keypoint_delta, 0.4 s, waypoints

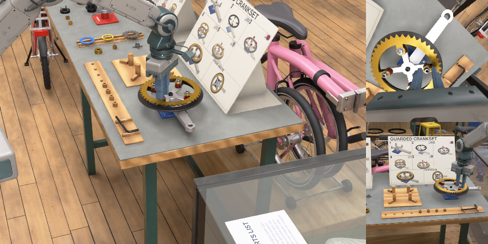R -49 893 1539, 0 100 0, -45 0 -90, 22. Base. Camera 985, 1 54 84, 100 -1 0

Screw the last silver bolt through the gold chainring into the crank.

R500500500465499501535499499
